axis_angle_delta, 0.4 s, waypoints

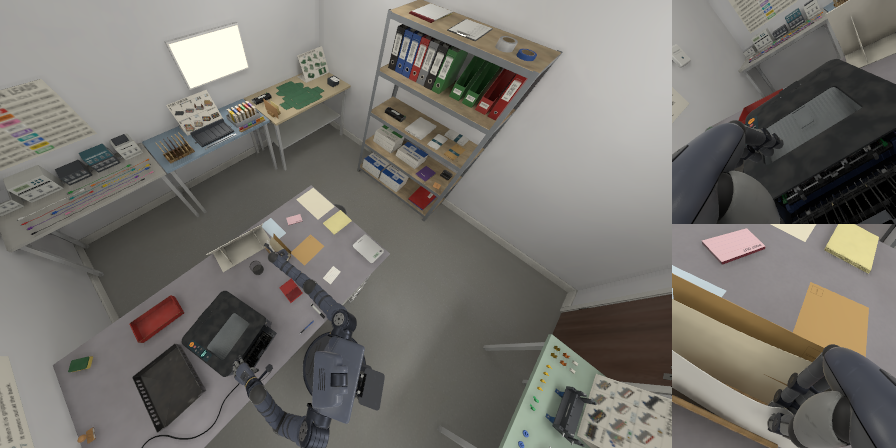R 641 -559 106, 34 8 -94, -46 -85 -24, 0, tips 14 39 126, 22 52 126, 3 50 126, -13 47 122, -28 49 110. L 492 104 271, 22 -18 -96, -94 23 -26, 96, tips 15 12 123, 21 -106 124, 4 -106 125, -13 -107 121, -28 -103 103. Base. Camera 135 -59 1700, 10 -49 -86, -95 -30 6

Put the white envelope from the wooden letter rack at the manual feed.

right position: -0.1 -0.2 1.2; thumb: 0.1 0.5 -0.2; index: -0.1 -0.5 -0.1; middle: 0.0 -0.3 -0.1; ring: 0.0 0.0 0.0; little: 0.0 0.0 0.0
left position: 0.0 0.0 0.0; little: 0.0 -0.1 -0.1
